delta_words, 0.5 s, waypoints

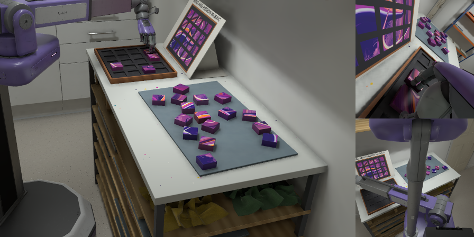R -98 772 2018, 1 100 0, 40 0 -92, 55, tips 16 13 122, 24 82 123, 6 83 123, -8 29 69, -17 31 61. Base. Camera 827, 3 50 87, 100 -5 0

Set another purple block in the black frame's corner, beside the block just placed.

R right 11 up 11 near 20 ccw 4 open 5t499497500i500503500m500503500r499501508l500500507 B500500500
